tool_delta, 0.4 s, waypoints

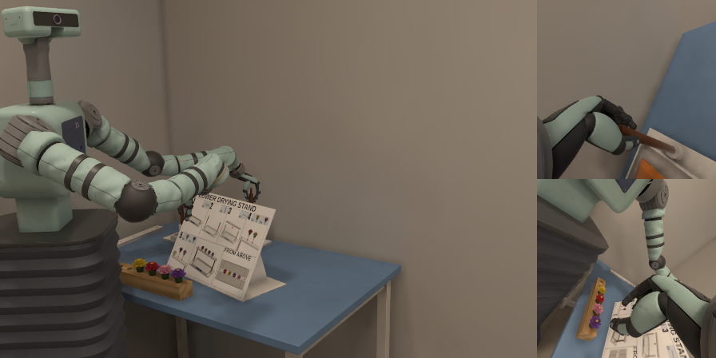R -252 440 1589, -19 96 19, -54 -26 80, 15, tips 13 20 104, 13 59 105, 6 36 62. L -77 547 2155, -1 100 0, -86 -1 -51, 9, tips 12 -27 104, 20 -47 105, 5 -50 105. Base. Camera 746, -1 21 98, 100 2 0

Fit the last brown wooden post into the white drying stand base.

R500500500t500500500i500500500m500500500 L499500505500500500491t499491497i499502499m500507497
